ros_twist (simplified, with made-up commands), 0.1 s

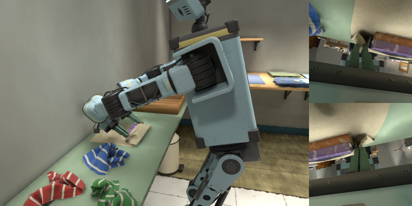R 391 -89 46, -82 0 -57, 0 -100 0, 2. L 395 81 49, -82 0 -58, 0 -100 0, 8. Base. Camera -40 988 548, 28 -90 -32, -96 -28 -3

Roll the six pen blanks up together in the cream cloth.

right_twist: {linear: {x: 0.011, y: -0.019, z: 0.001}, angular: {x: 0.01, y: -0.04, z: 0.00}}
right_gripper: {position: 0.016}
left_twist: {linear: {x: 0.003, y: 0.020, z: 0.001}, angular: {x: 0.00, y: -0.04, z: 0.00}}
left_gripper: {position: 0.020}
cmd_vel: {linear: {x: 0.000, y: 0.000}, angular: {z: 0.00}}
